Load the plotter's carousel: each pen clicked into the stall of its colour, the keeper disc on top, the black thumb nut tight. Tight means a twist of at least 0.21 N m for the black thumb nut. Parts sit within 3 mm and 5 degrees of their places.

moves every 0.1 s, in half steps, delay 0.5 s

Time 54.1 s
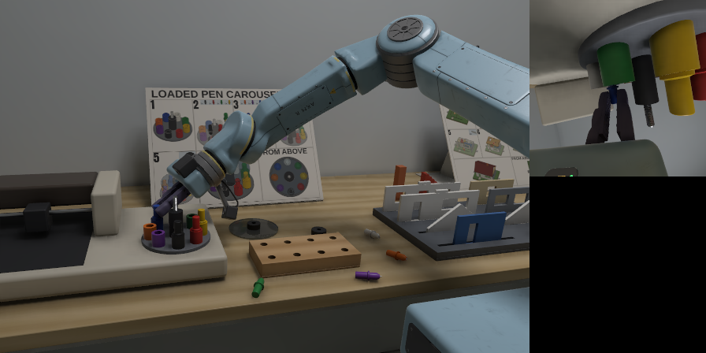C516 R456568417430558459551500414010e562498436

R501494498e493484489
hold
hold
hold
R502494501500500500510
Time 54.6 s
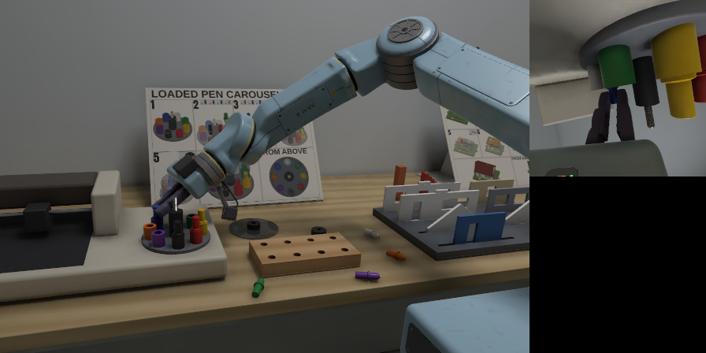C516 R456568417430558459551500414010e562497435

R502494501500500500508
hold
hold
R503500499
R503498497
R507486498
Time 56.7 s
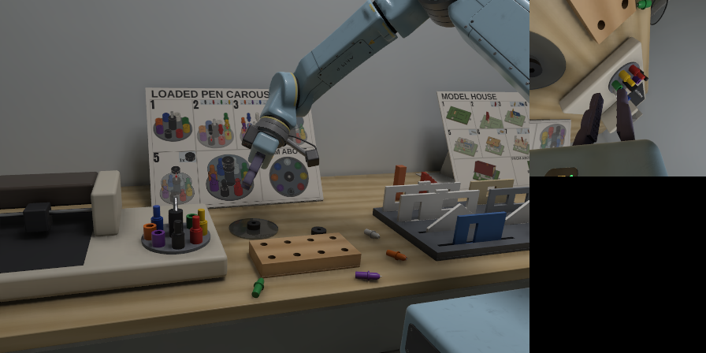C516 R499559433466577447501443418021e573471425

R601528537490528435500
R596532535493528431500
R589538530496528428500
R581548528499528427500
R564550517502522437500
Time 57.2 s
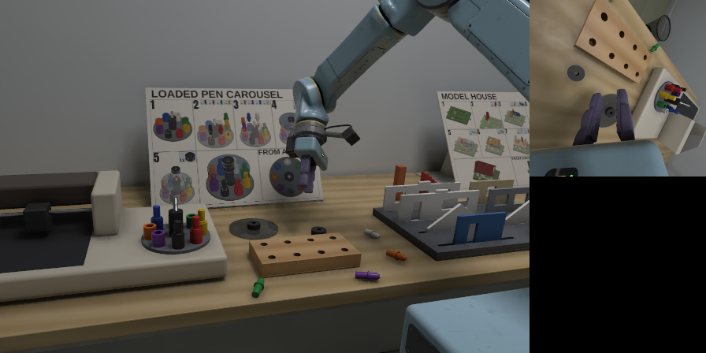C516 R527563443495579439449446433021e572472425

R538546506501514456500
R517534500501506475500
R504518499502502490500
hold
hold
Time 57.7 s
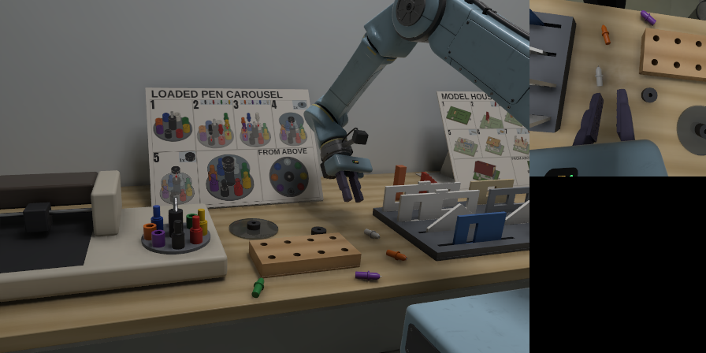C516 R550574451526571435412490454021e565483429

hold
R506518489e492504499
R511534481
R513536477
R511528481
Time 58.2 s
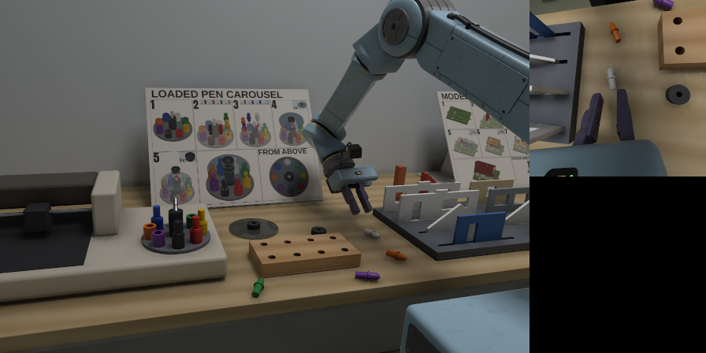C516 R552578451532569434410500457021e562487430

R510522484
R509514493
R507506498
R506502502
R504500501500500500479
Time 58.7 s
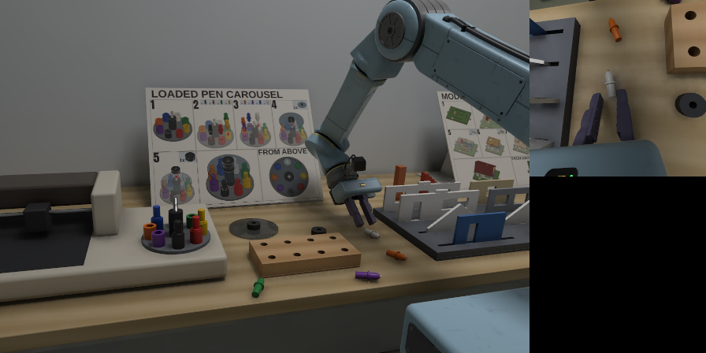C516 R555585447532568434410500456021e561489431

hold
hold
hold
hold
hold
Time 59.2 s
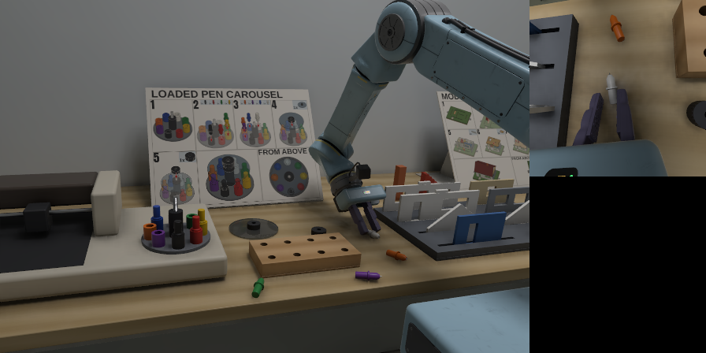C516 R556587446532568434410500456020e561489431

hold
hold
R496476501
R486448497501498504500
R459428489508496520500
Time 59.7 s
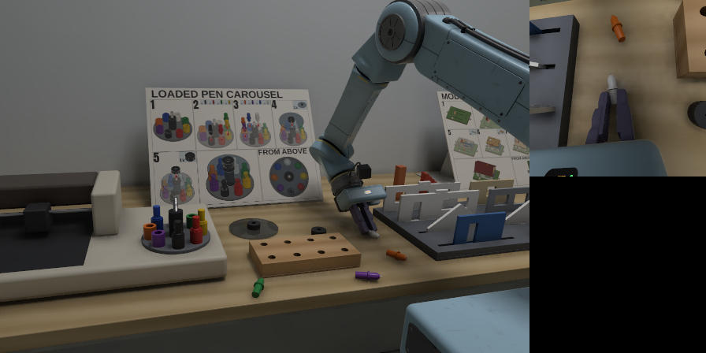C516 R556587446532568434410500456010e561489431

R430426483515492533500
R410432478521490542500
R399444474524488545500
R393456473526486546500
R390464475526486546500
R390470475527486544500
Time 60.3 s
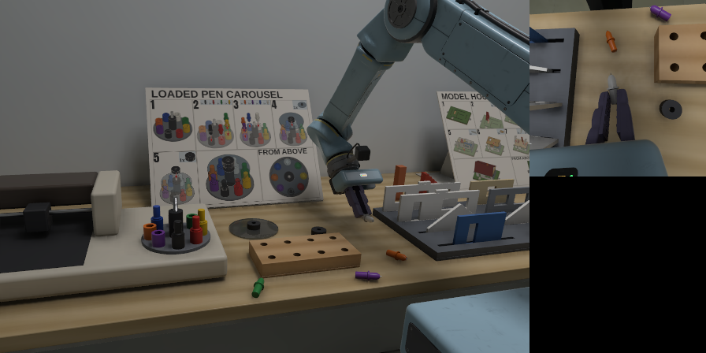C516 R548573444524576440412490453010e564476424

R388472474528486544500
R389476472531486543500
R391480473534484542500
R391484473534484540500
R392488475534486540500
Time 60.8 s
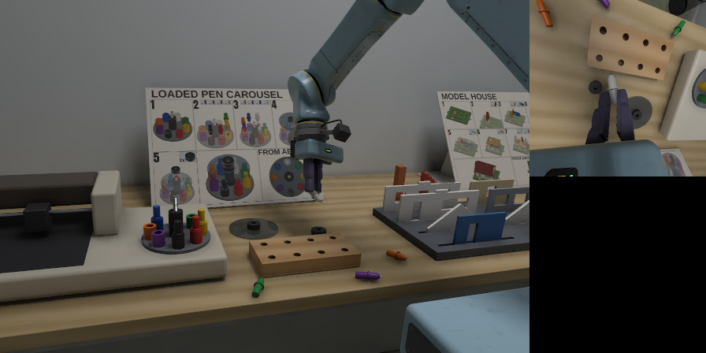C516 R518561437495592461429469437010e565462411

R399492478537486539500
R404496478539486538500
R410500478540486536500
R418504481541488534500
R433512486540490532500
